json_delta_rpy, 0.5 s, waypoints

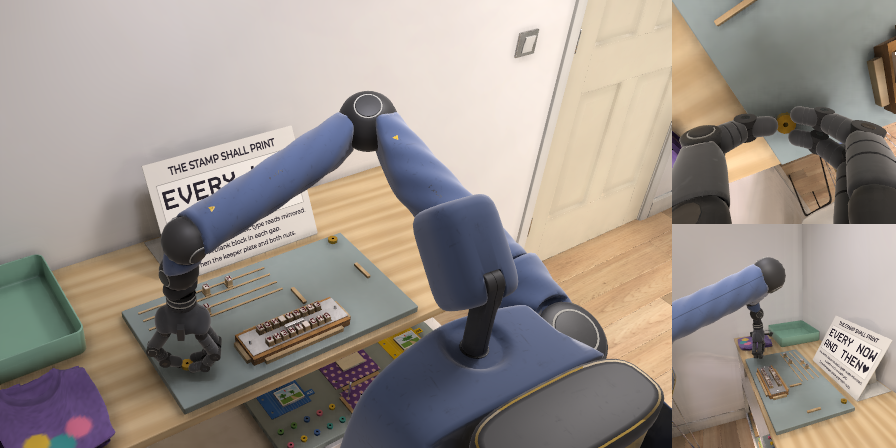R 623 227 45, 0 0 -100, -48 -88 0, 13, tips 0 -19 158, 15 17 161, -15 17 160. Base. Camera -499 650 1310, 66 -46 -60, -54 -84 6

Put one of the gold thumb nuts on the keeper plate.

{"arm": {"position": {"x": -2.5, "y": -65.4, "z": 32.5}, "rotation": {"roll": -0.4, "pitch": 0.4, "yaw": -10.0}, "grip": 0.00, "thumb": {"thumb_x": 0.0, "thumb_y": 3.4, "thumb_z": -1.3}, "index": {"index_x": 0.0, "index_y": -5.0, "index_z": -3.0}, "middle": {"middle_x": 0.0, "middle_y": -4.0, "middle_z": -2.0}}, "base": {"forward": -0.5, "left": -0.1, "turn_left": 0.0}}
